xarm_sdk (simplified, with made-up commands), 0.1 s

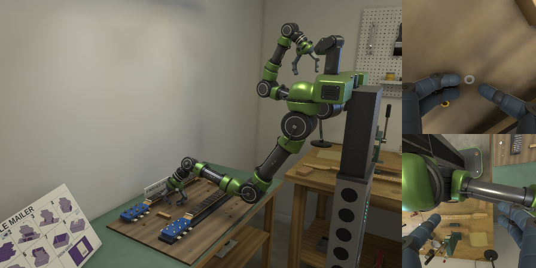R 222 -274 1547, -17 4 -98, 99 0 -17, 90, tips 0 -54 146, 12 53 147, -12 53 147. L 667 300 879, 5 4 -100, 76 65 6, 24, tips 0 21 130, 12 -20 131, -12 -20 131. Base. Camera -280 1441 1672, 54 -79 -27, -82 -57 1
right.set_servo_cartesian([222.0, -273.5, 1547.4, -170.1, -2.4, 89.7])
right.set_gripper_position(606)
right.move_thumb(0.0, -54.0, 145.8)
right.move_index(11.5, 53.0, 146.8)
right.move_middle(-11.5, 53.0, 146.8)
left.set_servo_cartesian([667.0, 299.6, 878.7, 176.4, 0.4, 130.7])
left.set_gripper_position(162)
left.move_thumb(0.0, 21.2, 129.7)
left.move_index(11.5, -19.9, 130.7)
left.move_middle(-11.5, -19.8, 130.7)
base.move(0.0, 0.0, 0.0)

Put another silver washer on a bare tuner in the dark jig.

right.set_servo_cartesian([221.9, -273.6, 1547.4, -170.1, -2.5, 89.7])
right.set_gripper_position(608)
right.move_thumb(0.0, -54.3, 145.8)
right.move_index(11.5, 52.6, 146.8)
right.move_middle(-11.5, 52.6, 146.8)
left.set_servo_cartesian([667.1, 299.7, 870.9, 176.3, 0.4, 130.8])
left.set_gripper_position(161)
left.move_thumb(0.0, 21.3, 129.6)
left.move_index(11.5, -19.5, 130.6)
left.move_middle(-11.5, -19.3, 130.6)
base.move(0.0, 0.1, 0.0)
